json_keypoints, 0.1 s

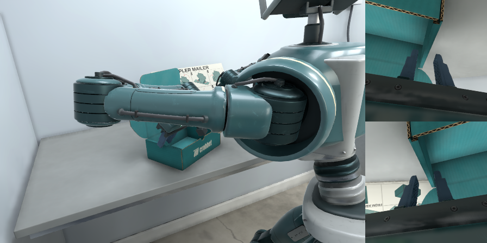R 420 -179 94, 59 -6 -81, 11 99 0, 30. L 437 62 91, 57 -7 -82, 11 99 -1, 30. Base. Camera -53 646 421, 54 -77 -33, -83 -56 -7
{"right": {"points": [349.3, -172.0, 190.4, 417.4, -204.3, 93.7, 422.7, -154.2, 93.8]}, "left": {"points": [368.0, 69.5, 189.0, 439.7, 86.6, 91.0, 434.4, 36.6, 91.3]}, "base": [0.0, 0.0, 0.000]}

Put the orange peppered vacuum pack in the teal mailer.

{"right": {"points": [349.3, -171.9, 193.9, 417.3, -204.3, 97.2, 422.7, -154.1, 97.3]}, "left": {"points": [368.0, 69.5, 192.5, 439.7, 86.6, 94.5, 434.4, 36.6, 94.8]}}
